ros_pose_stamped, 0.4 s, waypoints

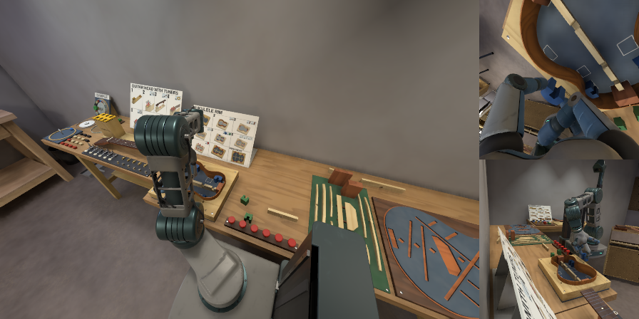R 363 -254 140, -1 40 -92, -100 -2 0, 37, tips 0 -41 158, -24 0 99, 0 15 158, -126 0 136. Base. Head -69 43. Camera -31 86 694, 26 -68 -68, -94 -35 0
pose: {position: {x: 0.3627, y: -0.2537, z: 0.1399}, orientation: {x: -0.700, y: 0.684, z: 0.148, w: 0.143}}
gripper: {position: 0.0373}
thumb: {thumb_x: 0.0000, thumb_y: -0.0411, thumb_z: 0.1579}
index: {index_x: -0.0236, index_y: 0.0000, index_z: 0.0986}
middle: {middle_x: 0.0000, middle_y: 0.0153, middle_z: 0.1585}
ring: {ring_x: -0.1260, ring_y: 0.0000, ring_z: 0.1357}
base: {forward: 0.0000, left: 0.0000, turn_left: 0.000}
head: {pan: -1.210, tilt: 0.752}

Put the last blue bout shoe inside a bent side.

pose: {position: {x: 0.3628, y: -0.2539, z: 0.1395}, orientation: {x: -0.699, y: 0.684, z: 0.147, w: 0.145}}
gripper: {position: 0.0227}
thumb: {thumb_x: 0.0000, thumb_y: -0.0340, thumb_z: 0.1562}
index: {index_x: -0.0235, index_y: 0.0000, index_z: 0.0993}
middle: {middle_x: 0.0000, middle_y: 0.0052, middle_z: 0.1538}
base: {forward: 0.0125, left: 0.0000, turn_left: -0.002}
head: {pan: -1.209, tilt: 0.752}
